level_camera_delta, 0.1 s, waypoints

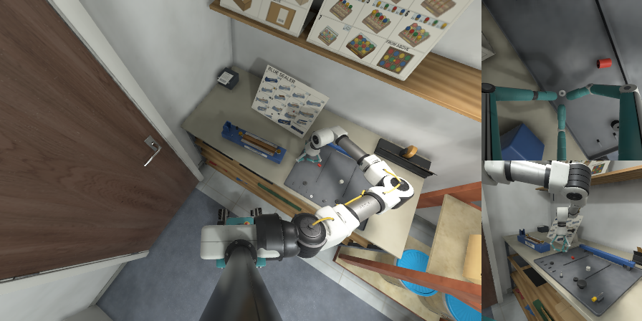R 395 1091 429, 0 100 0, -3 0 -100, 19, tips 0 -16 168, 14 8 167, -14 8 167. Base. Camera 1103, -1 93 36, 100 1 0

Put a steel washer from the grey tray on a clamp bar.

R500508499500500500499t500500500i500500500m500500500 B500500500
